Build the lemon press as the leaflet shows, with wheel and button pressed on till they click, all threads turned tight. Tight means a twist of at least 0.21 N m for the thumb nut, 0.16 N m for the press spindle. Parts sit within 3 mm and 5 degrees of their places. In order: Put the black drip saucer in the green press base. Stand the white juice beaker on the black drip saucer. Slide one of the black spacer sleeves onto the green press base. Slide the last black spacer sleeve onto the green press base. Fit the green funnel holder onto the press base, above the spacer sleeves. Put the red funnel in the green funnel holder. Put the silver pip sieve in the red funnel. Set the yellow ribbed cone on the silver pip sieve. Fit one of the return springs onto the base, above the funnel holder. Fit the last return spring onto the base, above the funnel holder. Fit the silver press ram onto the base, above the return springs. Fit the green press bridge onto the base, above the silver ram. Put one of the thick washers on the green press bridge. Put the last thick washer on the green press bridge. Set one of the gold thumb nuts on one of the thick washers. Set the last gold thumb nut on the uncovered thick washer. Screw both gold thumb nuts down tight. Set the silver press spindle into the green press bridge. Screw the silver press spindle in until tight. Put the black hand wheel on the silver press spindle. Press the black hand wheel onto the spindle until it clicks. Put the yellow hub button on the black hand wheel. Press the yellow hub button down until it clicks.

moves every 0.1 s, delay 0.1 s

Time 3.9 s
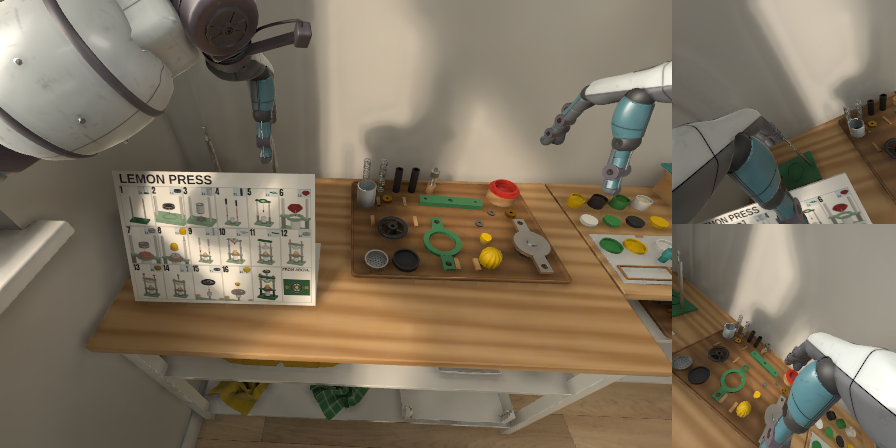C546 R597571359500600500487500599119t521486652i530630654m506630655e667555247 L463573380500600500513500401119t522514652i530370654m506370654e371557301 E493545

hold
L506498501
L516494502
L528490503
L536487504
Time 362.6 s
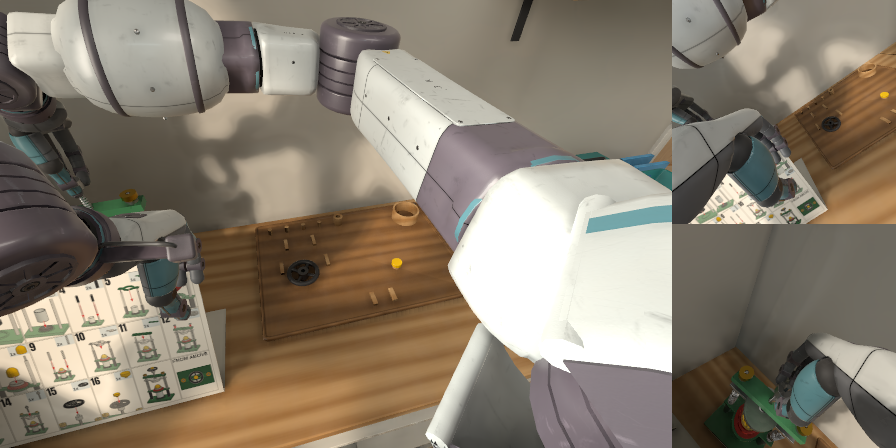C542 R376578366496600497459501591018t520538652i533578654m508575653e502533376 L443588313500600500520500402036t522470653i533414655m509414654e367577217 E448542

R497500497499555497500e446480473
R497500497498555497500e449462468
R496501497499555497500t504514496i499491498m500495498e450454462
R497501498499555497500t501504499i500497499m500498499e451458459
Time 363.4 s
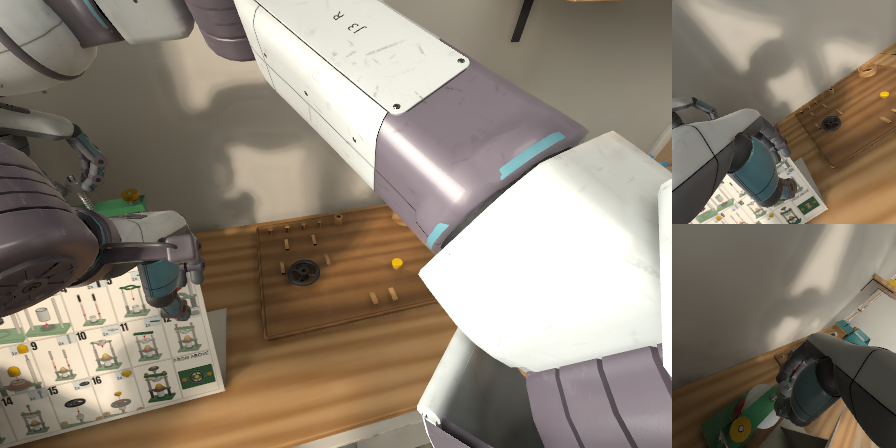C542 R375578366497600499566503575022t520538653i534581655m508579654e470507352 L443588313500600500520500402036t522470653i533414655m509414654e368577217 E448542

R501500499501445501500t500496500i499501499m500501499
R499500500501445502500t500496500i500502499m500502499
R499500499501445502500e553504529
R500500499501445502500i500501500e553508527
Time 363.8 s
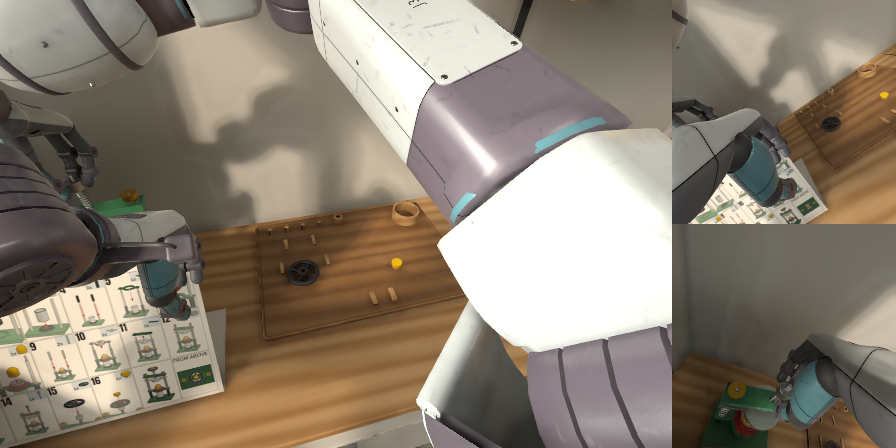C542 R375578365498600499491501600028t520534653i533583654m508581653e487502362 L443588313500600500520500402036t522470653i533414655m509414654e367577217 E448542

R501499499500447503500i500499500
R502499500500452503500e545517521
R502500501500456502500
R500500501500460502500e528516512
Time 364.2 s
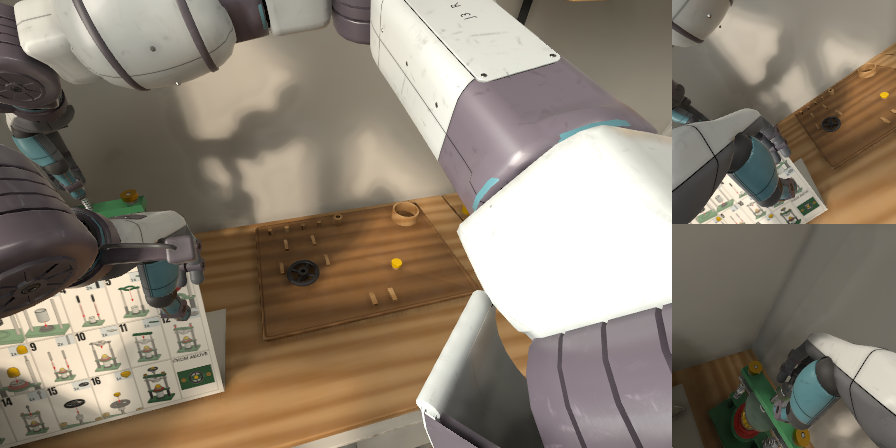C542 R375578365498600499424499565028t520533653i533582654m508582653e507507372 L443588313500600500520500402036t522470653i533414655m509414654e367577217 E448542

R500500501499464502500m501498499
R500500501499467502500m501498500
R500500501499468502500
R501501501500468501500m500498500
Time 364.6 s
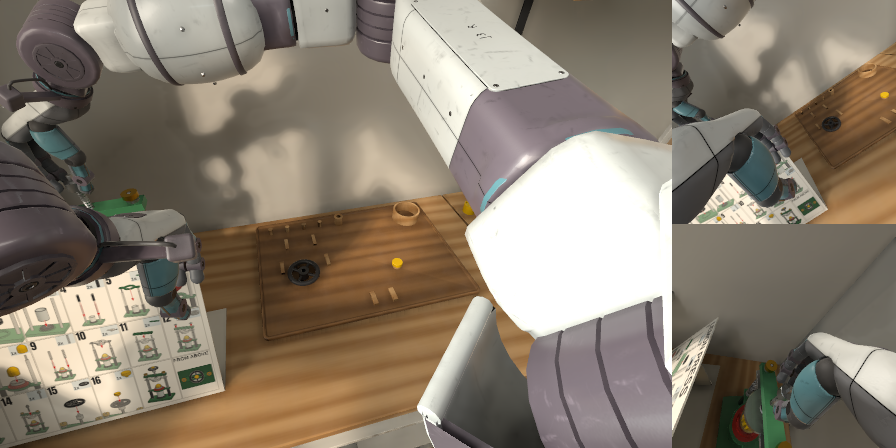C542 R376577366497600499401497517028t520533653i533582654m509581653e516514376 L443588313500600500520500402036t522470653i533414655m509414654e367577217 E448542

R500500501500468501500e495540506
R500500501500468501500e489551505 Le501500500
R500501502500465500500e480554501
R500504501501461500500m500501500e468554495
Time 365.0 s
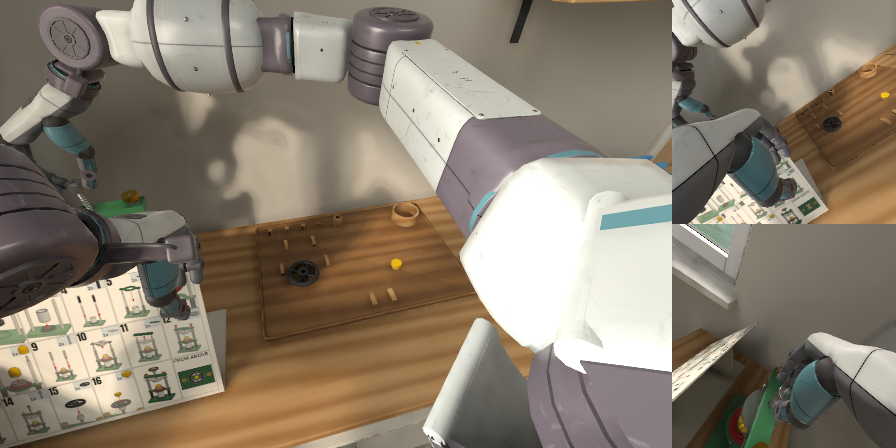C542 R376577366496600499405496468027t520533653i533582654m508579653e515530379 L443588313500600500520500402036t522470653i533414655m509414654e367577217 E448542

R499500501501457501500e457548488
R500500501501453500500m500502500e447533481
R500504500502450499500t501501501i501501501m501500501
R498500499503447500500t501504501i501498501m501498501
